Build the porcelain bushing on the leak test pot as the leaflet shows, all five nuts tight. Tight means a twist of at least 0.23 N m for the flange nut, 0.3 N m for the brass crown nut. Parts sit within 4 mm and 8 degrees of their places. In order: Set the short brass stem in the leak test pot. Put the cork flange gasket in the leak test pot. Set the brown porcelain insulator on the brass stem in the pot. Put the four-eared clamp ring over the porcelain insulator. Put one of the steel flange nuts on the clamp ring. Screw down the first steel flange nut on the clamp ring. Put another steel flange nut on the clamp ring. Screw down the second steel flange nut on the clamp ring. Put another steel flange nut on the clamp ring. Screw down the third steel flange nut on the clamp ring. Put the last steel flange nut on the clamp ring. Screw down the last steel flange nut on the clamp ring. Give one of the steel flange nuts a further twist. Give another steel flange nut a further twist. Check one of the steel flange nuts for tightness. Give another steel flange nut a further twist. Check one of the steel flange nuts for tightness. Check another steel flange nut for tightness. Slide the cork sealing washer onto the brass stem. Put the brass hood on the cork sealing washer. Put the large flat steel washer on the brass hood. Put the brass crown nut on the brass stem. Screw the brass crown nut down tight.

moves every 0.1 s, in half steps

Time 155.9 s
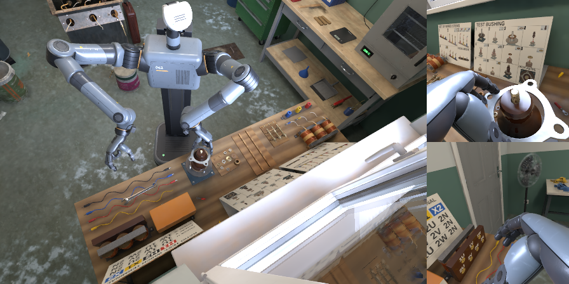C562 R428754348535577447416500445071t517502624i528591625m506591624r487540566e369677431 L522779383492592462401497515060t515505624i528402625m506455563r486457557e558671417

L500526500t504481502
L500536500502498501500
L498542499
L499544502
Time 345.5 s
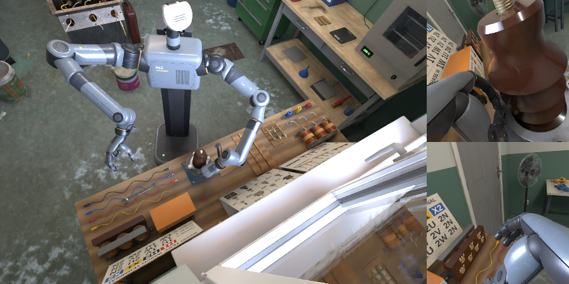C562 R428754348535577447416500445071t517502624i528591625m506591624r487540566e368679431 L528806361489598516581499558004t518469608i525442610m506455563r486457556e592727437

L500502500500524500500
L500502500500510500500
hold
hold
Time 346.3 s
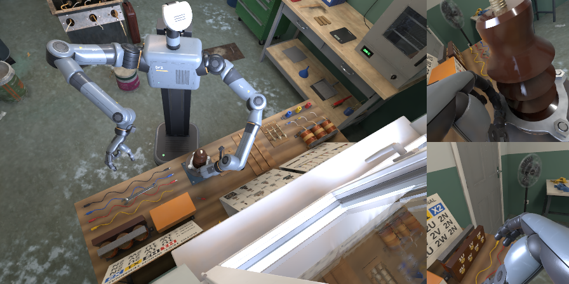C562 R428754348535577447416500445071t517502624i528591625m506591624r487540566e368679432 L528806361493598519592499540004t519469608i525442610m506455563r486457556e588730433

hold
L501502498500514500500
L500502497500522500500
L500502497500518500500
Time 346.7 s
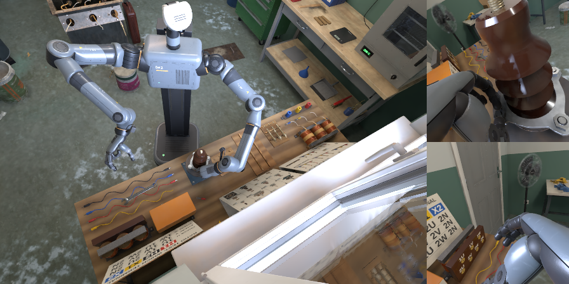C562 R428754348535577447416500445071t517502624i528591625m506591624r487540566e368679432 L528806361495598519595498531004t519469608i525442610m506455563r486457556e587731431

hold
hold
L500500500500500500500
hold
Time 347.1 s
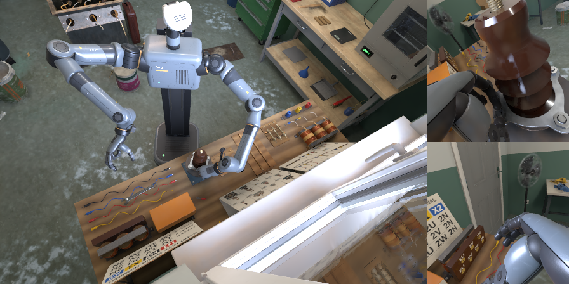C562 R428754348535577447416500445071t517502624i528591625m506591624r487540566e368679431 L528806361496598519595498531004t519469608i525442610m506455563r486457556e586731431

hold
hold
L501502498499496502500t500481490i499518487
L501502498499492502500t500492496i500508495
L502502497500490500500t500501500i500499500
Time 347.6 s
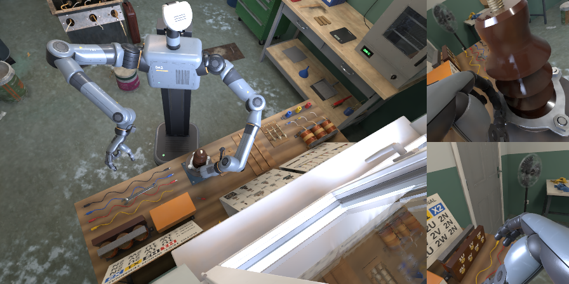C562 R428754348535577447416500445071t517502624i528591625m506591624r487540566e368679431 L528806361494598519594499534004t519469608i525442610m506455563r486457556e587731432

L502502497500488500500
L502502497500488500500t500503500i500498500
L500502500500492500500t500503500i500497500
L500502500500496500500t500505500i500495500m500500501r500500501
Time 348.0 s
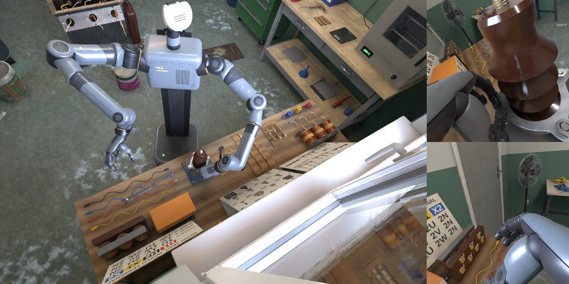C562 R428754347535577447416500445071t517502624i528591625m506591624r487540566e368679432 L528806360493598518591498541008t519472608i525440610m506455563r486457556e588730433

L500500500t499504500i500494500m500501505r500501505
Lt499501500m500502507r500503506
Lm500501507r500502507
Lt499498500m500500506r500501505
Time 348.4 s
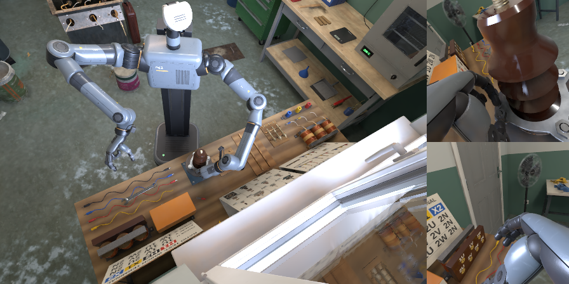C562 R428754348535577447416500445071t517502624i528591625m506591624r487540566e368679432 L528806360493598518591498542012t518474608i526434610m506457570r487460562e588730433

Lm500499504r500500504
L500498500m500499503
L501484496500504500500
L498472489500508500500m500500501
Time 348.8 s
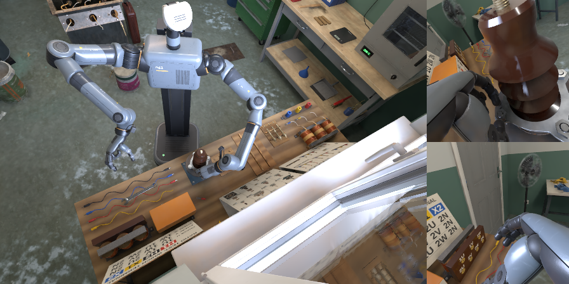C562 R428754348535577447416500445071t517502624i528591625m506591624r487540566e368679432 L528805360493598518591499541012t518473608i526434610m506456574r487460566e588730433

L490476483500520500500
L480486479500530500500
L476492478500536500500
L477494481500536500500
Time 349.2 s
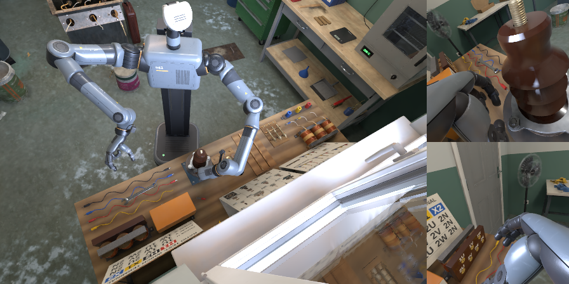C562 R428754348535577447416500445071t517502624i528591625m506591624r487540566e368679431 L525801356497598519598499522011t518473608i526434610m506456575r487460566e582730426

L476494488500536500500
L475496495500536500500
L474498499500536500500
L473498501500536500500
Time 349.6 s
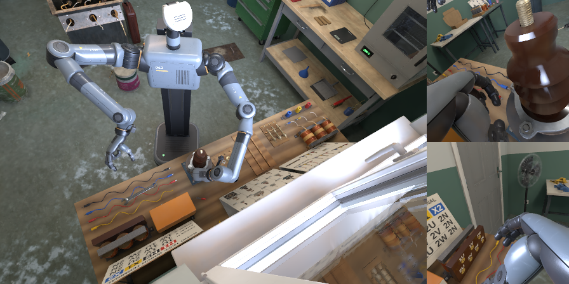C562 R428754348535577447416500445071t517502624i528591625m506591624r487540566e368679431 L520800354502598520600499495011t518473608i526434610m506456575r487460566e572731418

L473498503500536500500
L474500506498534499500
L474500506498534499500
L475500507501534498500
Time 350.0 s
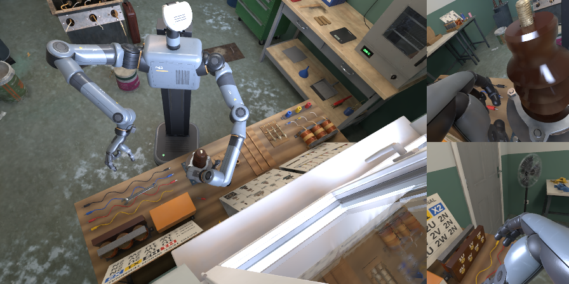C562 R428754347535577447416500445071t517502624i528591625m506591624r487540566e368679431 L514800355507598518595499469011t518473608i526434610m506456575r487460566e563731412

L476500510501534498500
L476500513500534500500
L478502514500536500500
L480502515500536500500
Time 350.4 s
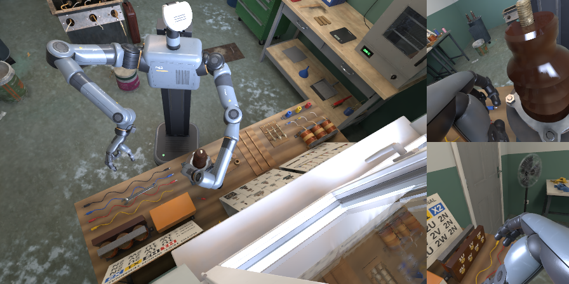C562 R428754347535577447416500445071t517502624i528591625m506591624r487540566e368679431 L509801358511598516583499445011t518473608i526434610m506456575r487460566e555731409

L482502519500536500500
L486504524500536500500
L491506528500536500500
L495508528501534498500
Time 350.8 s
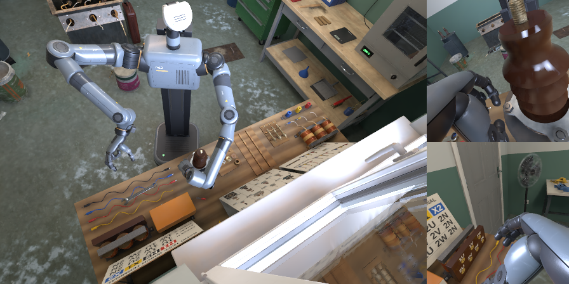C562 R428754347535577447416500445071t517502624i528591625m506591624r487540566e368679431 L506802362515598512565499424011t518473608i526434610m506456575r487460566e551731407

L496506527501530498500
L498504523500524500500
L501504513500514500500
hold
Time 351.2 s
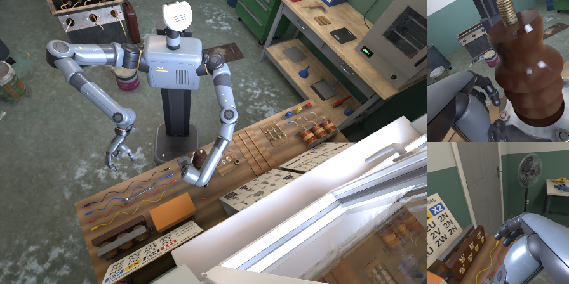C562 R428754348535577447416500445071t517502624i528591625m506591624r487540566e368679432 L506803367517598509551499414011t518473608i526434610m506456575r487460566e551730407

L500500500
hold
hold
L500506503500504500500
L502512504499508502500
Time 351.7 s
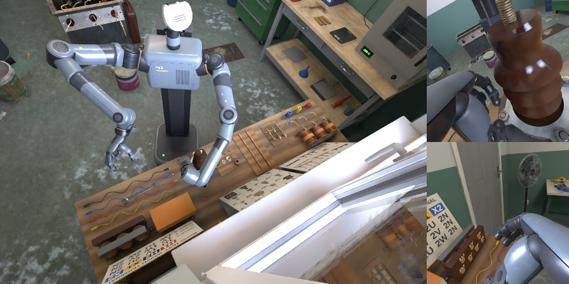C562 R428754348535577447416500445071t517502624i528591625m506591624r487540566e368679432 L506803367518598509550499413011t518473608i526434610m506456575r487460566e550730407

L503516502499510502500
L503514502500510500500
L503508502
L502502501500502500500
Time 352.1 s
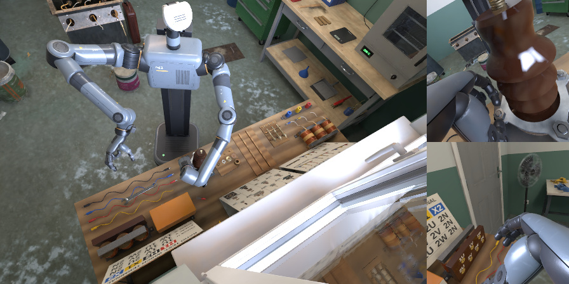C562 R428754347535577447416500445071t517502624i528591625m506591624r487540566e368679432 L506806367518598508544499410011t518473608i526434610m506456575r487460566e549731407

hold
Lt500498500i500504500
L500500500t500496500i500506500
hold
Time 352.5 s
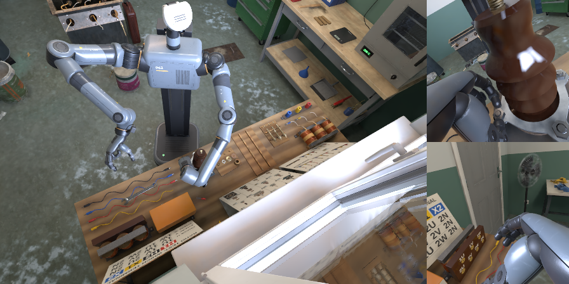C562 R428754348535577447416500445071t517502624i528591625m506591624r487540566e368679432 L506806367517598508544499410007t518471608i525438610m506456575r487460566e549731407

Lt500497500i500506499
Li500506499
Lt500502499i500501499
Lt500495496i499508495m500500499r500500499
Lt502485492i499514490m500500497r500500497
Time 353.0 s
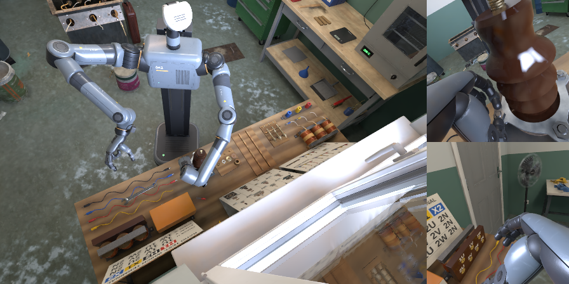C562 R428754348535577447416500445071t517502624i528591625m506591624r487540566e368679432 L506806368517598508544499410005t518470607i525441609m506456575r487460566e549731407

Lt503480490i499520486
Lm500500497r500500497
Lt503479490i498522485m500500497r500500497
Lm500500497r500500497
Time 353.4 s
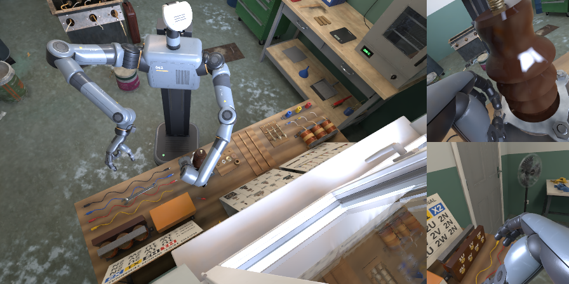C562 R428754348535577447416500445071t517502624i528591625m506591624r487540566e368679432 L506806368517598507544499410004t517468607i525441609m506456571r487460562e549731407

Lm500500497r500500497
L501502498500502500500m500500497r500500497
L500502500500514500500
L502504501500528500500m500500497r500499498
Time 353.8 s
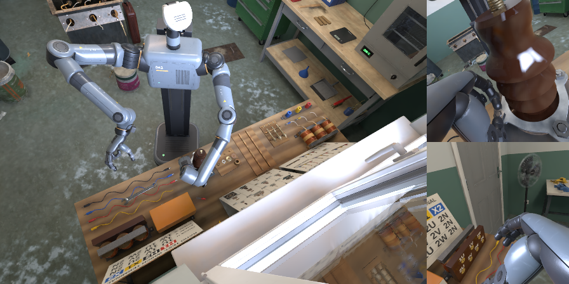C562 R428754348535577447416500445071t517502624i528591625m506591624r487540566e368679432 L506806368518598507540499408003t517468607i525441610m506456567r487460559e549731407

L502504501500534500500
L502504501500534500500
L502504501500522500500m500499498r500499499
hold
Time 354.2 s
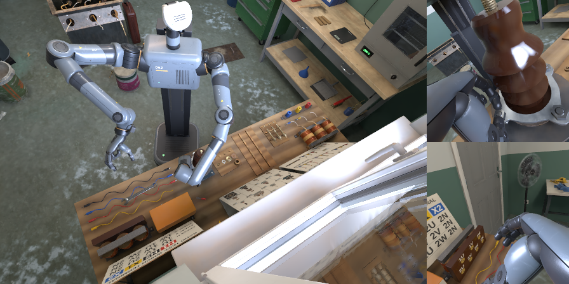C562 R428754348535577447416500445071t517502624i528591625m506591624r487540566e368679432 L506806368519598502520499402004t519469607i525441610m506456565r487459557e545729405

hold
L503504499503514499500
L503504499500524500500
L503504499500518500500
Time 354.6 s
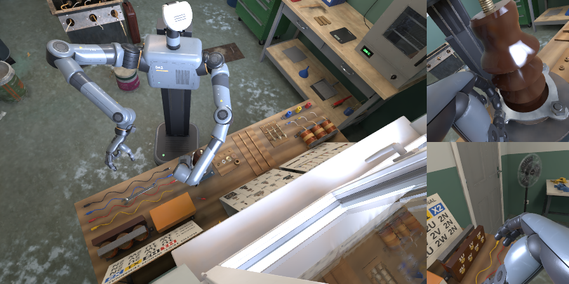C562 R428754348535577447416500445071t517502624i528591625m506591624r487540566e368679432 L506806368519598501512499401004t519469608i525441610m506455564r487458557e544729405

hold
hold
L501500498500500500500
hold
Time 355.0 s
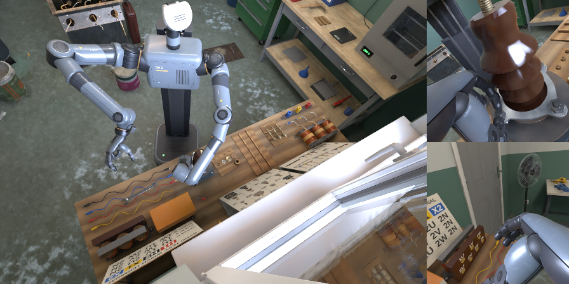C562 R428754348535577447416500445071t517502624i528591625m506591624r487540566e368679432 L506806368519598501510499401004t519468608i525441610m506455564r487458557e544729405

hold
hold
L500500500500500500500
hold
hold
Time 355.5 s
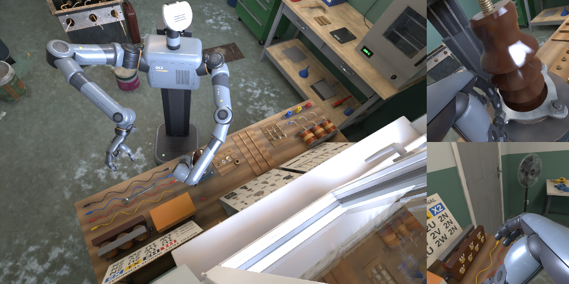C562 R428754348535577447416500445071t517502624i528591625m506591624r487540566e368679432 L506806368519598501511499401004t518469608i525441610m506455564r487458557e544729405

hold
Lt501480490i498521485r500499499
L501502498500498500500t500490496i499511494r500499500
L503504500500494500500t500501500i500501500r500501500
L503504500500490500500i500499500r500501501
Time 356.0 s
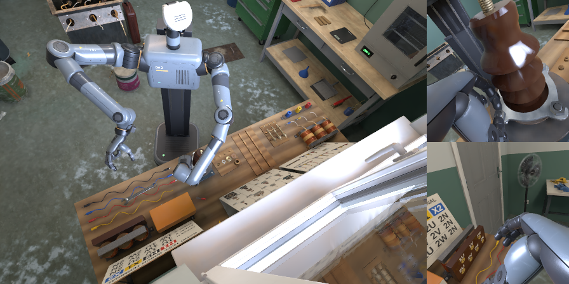C562 R428754348535577447416500445071t517502624i528591625m506591624r487540566e368679431 L506806368519598501514499401004t518469608i525441610m506455564r487458557e545729405

L503504500500488500500t500502500i500498500
L501504498502488501500t500503500i500497500
L501502498502490501500t500504500i500496500
Lt500504500i501493499m500501505r500501504
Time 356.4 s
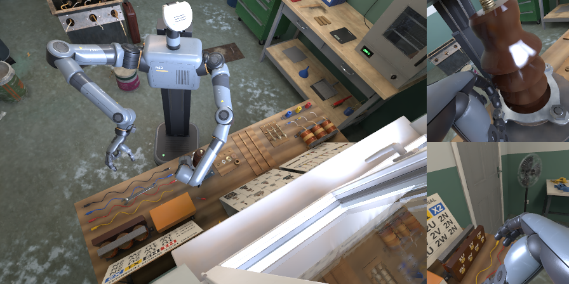C562 R428755347535577447416500445071t517502624i528591625m506591624r487540566e368679432 L507806367518598503522499403010t518472607i525437610m506455564r487458557e545730406

Lt499502500m500502507r500501505
Lt499500500i500498499m500502507r500501505
Lm500500506r500501505
Li500501500m500499504r500500504
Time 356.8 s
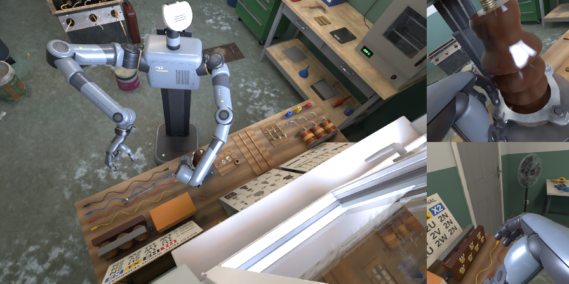C562 R428754348535577447416500445071t517502624i528591625m506591624r487540566e368679432 L507806368518598503522499402011t517473607i526434609m506457572r487460564e545730406

Lm500499503r500500503
L499498502r500500502
L494484501500502500500
L488472504500506500500
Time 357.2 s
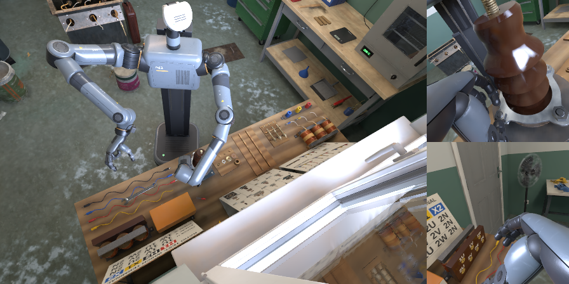C562 R428754347535577447416500445071t517502624i528591625m506591624r487540566e368679432 L506804368518598503521499402012t517473607i526434609m506456574r487460567e546729405

L476474513500518500500
L468482522498530499500
L471490528500536500500
L480494532501536498500
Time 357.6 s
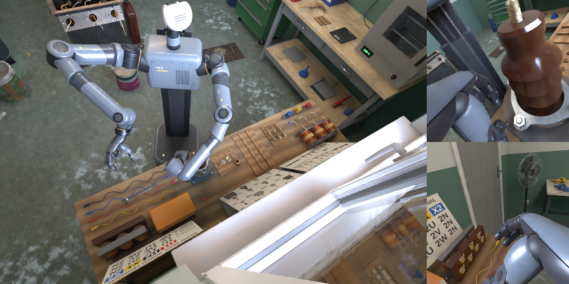C562 R428754348535577447416500445071t517502624i528591625m506591624r487540566e368679431 L500801373519598499499499400012t517473607i526434609m506456574r487460567e544726404

L492496536501536498500
L501496537500536500500
L505498535500534500500
L508498535500532500500
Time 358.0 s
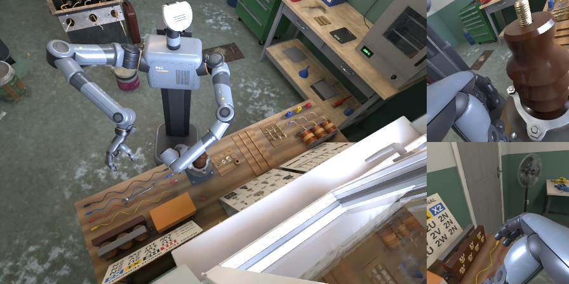C562 R428754348535577447416500445071t517502624i528591625m506591624r487540566e368679432 L500800380518598493472498404012t517473607i526434609m506456574r487460567e546723404

L512500535500534500500
L515502535502534501500
L519502533503534500500
L522504528501536498500
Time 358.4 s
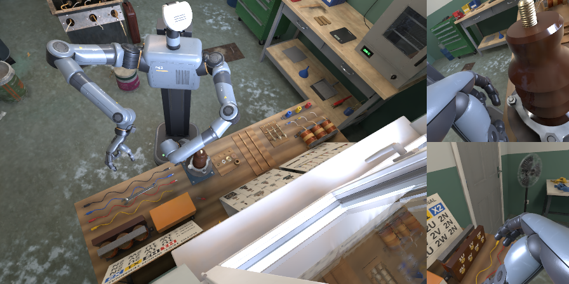C562 R428754348535577447416500445071t517502624i528591625m506591624r487540566e368679432 L503800387515598489448499415012t517473607i526434609m506456574r487460567e550720405

L530506521500536500500
L534508514500534500500
L535508510500530500500
L528508505501522498500
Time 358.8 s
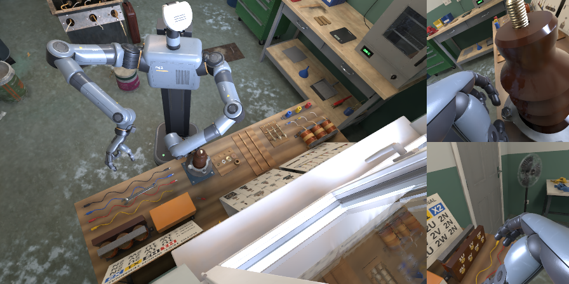C562 R428754348535577447416500445071t517502624i528591625m506591624r487540566e368679432 L510802390512598485429498430012t517473607i526434609m506456574r487460567e555717406

L516504501501512498500
hold
hold
L500500500
